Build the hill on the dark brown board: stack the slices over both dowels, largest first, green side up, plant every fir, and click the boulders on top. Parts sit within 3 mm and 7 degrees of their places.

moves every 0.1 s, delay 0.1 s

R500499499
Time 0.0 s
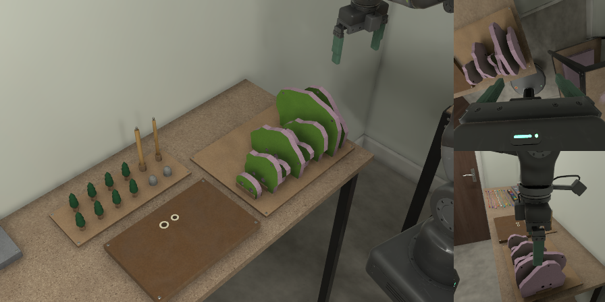C543 R578677520500600500587500549110e607589437

B501504506
B503516520
R499500499 B506530538
B507541552
B508546559
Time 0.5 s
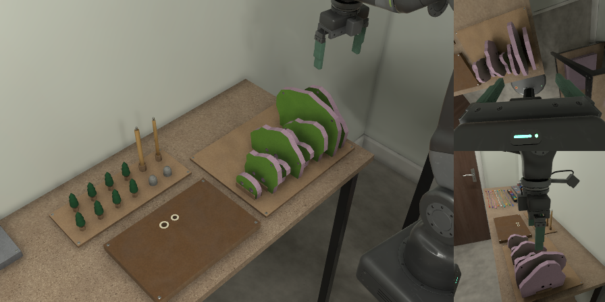C543 R561676513500600500583500556110e599589433

B507545557
B506536547
B504523530
hold
hold
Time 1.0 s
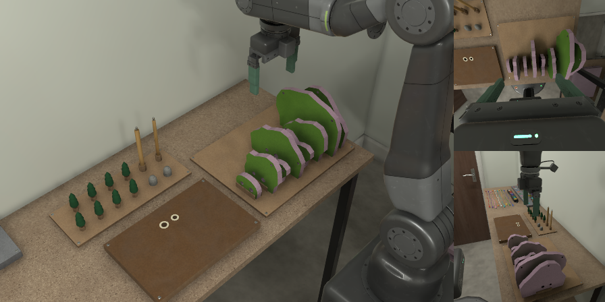C543 R525677493501600500573500569110e574589420

hold
hold
hold
hold
hold
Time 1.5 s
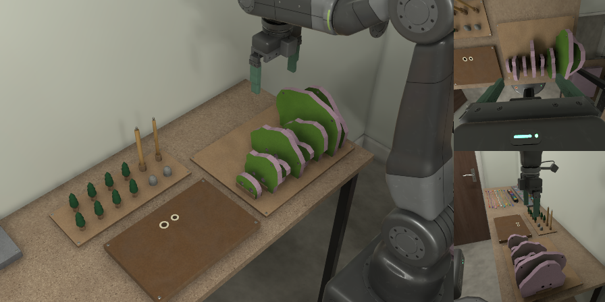C543 R527677494500600500573500568110e574589420

R499498488500500500460
R497496477500501500460
R496494468500501500460
R495494465500500500460
R495495467500500500466
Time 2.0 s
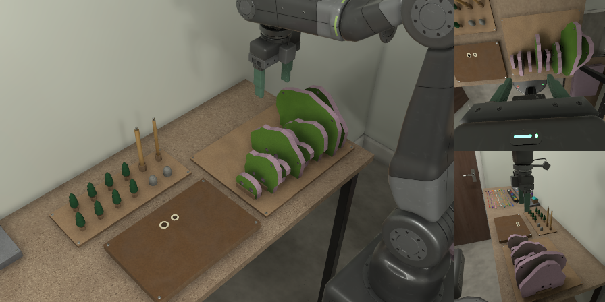C543 R525675484500600500573500568070e577588415

R496496472
R497496479
R498497485500499500500
R499498492
hold
